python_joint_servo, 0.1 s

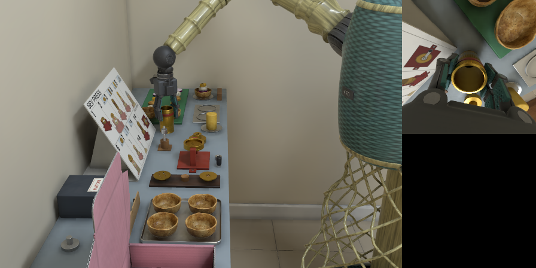R joints 137 59 13 104 -73 -53 -80, 656 -544 75, 0 0 -100, -97 -23 0, 55. Torso joints 666. Base. Camera 938 1152 735, -22 -89 -40, -97 24 -1
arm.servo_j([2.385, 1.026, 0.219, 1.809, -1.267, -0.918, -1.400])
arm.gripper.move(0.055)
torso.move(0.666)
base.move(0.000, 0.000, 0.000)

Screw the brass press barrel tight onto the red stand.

arm.servo_j([2.394, 1.027, 0.217, 1.812, -1.265, -0.923, -1.401])
arm.gripper.move(0.045)
